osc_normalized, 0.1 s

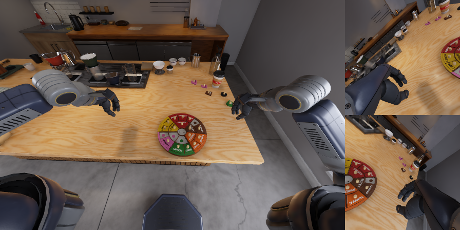R 447 -268 1152, 1 0 -100, 100 5 1, 15, tips 15 32 125, 24 61 125, 6 62 125, -10 40 66, -21 39 59. L 446 273 1152, 0 0 -100, -100 1 0, 15, tips 15 -32 125, 24 -62 126, 6 -62 125, -9 -40 66, -21 -39 59. Base. Camera 111 3 1531, 65 2 -76, 3 -100 0

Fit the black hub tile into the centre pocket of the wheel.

[0.000, 0.000, 0.000, 0.000, 0.003, -0.011, 0.69, 0.000, 0.000, 0.000, 0.000, 0.000, 0.000, 0.000, 0.000, 0.000, 0.000, 0.000, 0.000, 0.000, 0.000, 0.000, 0.000, 0.000, 0.000, 0.000, 0.000, 0.000, 0.69, 0.000, 0.000, 0.000, 0.000, 0.000, 0.000, 0.000, 0.000, 0.000, 0.000, 0.000, 0.000, 0.000, 0.000, 0.000, 0.000, 0.000, 0.000]
